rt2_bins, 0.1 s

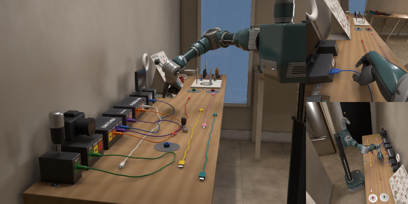R 437 -500 83, 36 -35 -87, -70 -71 -1, 11, tips 12 30 123, 14 69 126, 7 43 68, -10 40 60, -22 40 54. Base. Camera 708 1235 454, -11 -97 -23, -99 12 -2

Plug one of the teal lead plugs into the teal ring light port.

0 113 144 127 128 128 108 220 128 128 128 128 128 128 128 128 128 128 127 128 128 128 129 128 128 128
